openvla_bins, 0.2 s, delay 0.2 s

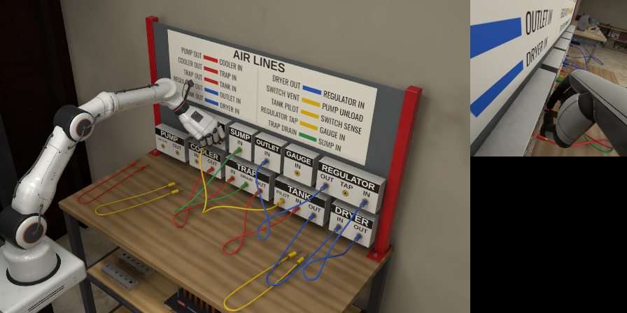R -83 -60 2055, 24 60 76, 79 33 -52, 1, tips 22 50 154, 26 80 157, 9 64 89, -14 62 79, -32 59 72. Base. Camera 1251, 0 -85 -53

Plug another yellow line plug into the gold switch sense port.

128 129 128 129 129 128 26 129 125 128 128 132 128 128 127 135 128 126 132 129 125 131 128 128 128
